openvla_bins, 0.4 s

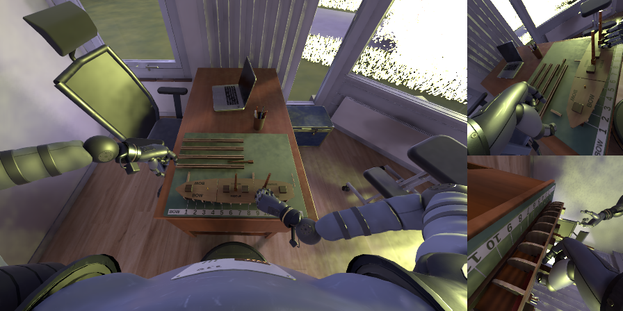R 129 152 657, 3 -47 88, -100 -1 3, 10, tips 15 29 124, 15 64 125, 7 44 65, -10 42 57, -22 42 51. L -250 50 597, 10 64 76, -63 63 -45, 31, tips 15 -15 125, 15 -79 125, 6 -43 75, -10 -40 66, -21 -39 59. Base. Head 0 54. Camera 736, 0 -58 -82

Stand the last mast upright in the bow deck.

143 135 104 88 135 144 37 128 132 129 128 125 129 127 128 132 128 128 133 129 125 133 201 114 167 113 124 86 36 128 123 128 128 134 128 128 128 128 128 128 128 128 128 128 128 128 128 128 128
